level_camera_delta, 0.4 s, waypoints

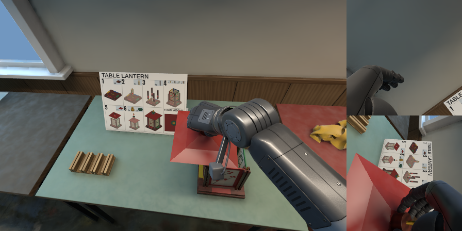R 68 432 321, 25 88 40, -85 0 53, 24, tips 16 32 125, 24 70 125, 3 71 124, -12 80 122, -27 82 109. L -447 164 393, 11 87 49, -19 50 -85, 96, tips 15 12 123, 21 -106 124, 4 -106 125, -13 -107 122, -28 -104 102. Base. Camera 750, -5 75 66, 100 6 0

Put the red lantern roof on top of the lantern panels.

R572518493500499499486t501520493i499491498m501490496r500500500l500500500 L500500499 B500500500
